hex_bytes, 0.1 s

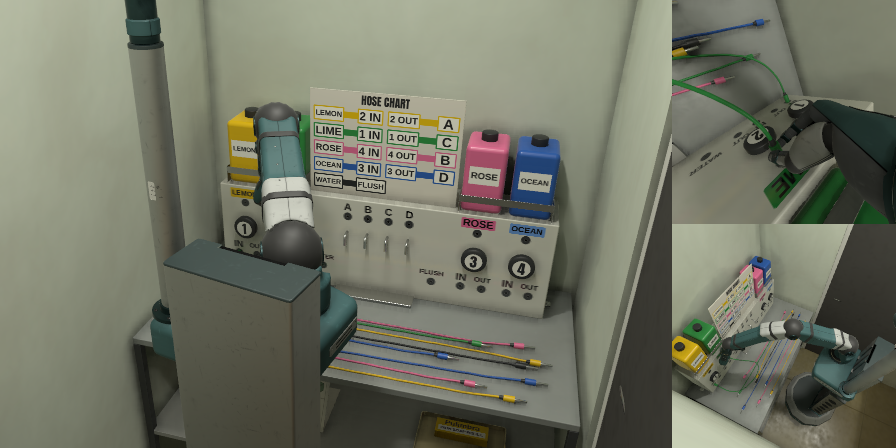R -152 820 1716, 55 77 33, -83 51 21, 2, tips 17 34 124, 16 58 126, 7 45 63. Base. Camera 1072, 0 45 89, 100 -1 0

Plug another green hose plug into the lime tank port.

7E77FE81180680080FFFF8058297DF8077D97D8800800800800800800
